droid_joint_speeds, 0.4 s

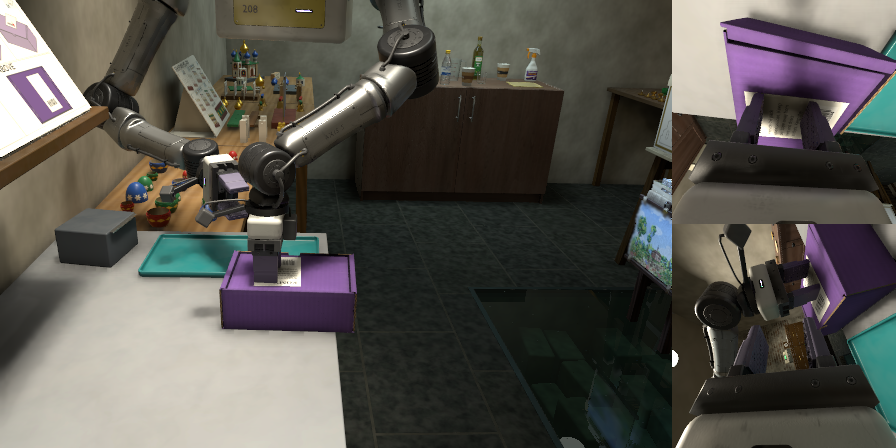R joints 21 28 -66 100 132 23 -9, 469 2 980, 76 63 -17, -13 -11 -98, 45. L joints 66 14 -102 61 75 -63 -30, 582 86 907, 3 0 -100, -99 -12 -3, 47. Torso joints 530. Base. Camera 1405 284 1340, -92 -10 -38, -12 99 4

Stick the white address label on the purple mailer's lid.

[0.00, 0.00, 0.00, 0.00, 0.00, 0.00, 0.00, 0.52, 0.00, 0.11, -0.03, 0.32, -0.12, -0.03, 0.24, 0.50, 0.000, 0.000, 0.000, 0.000]
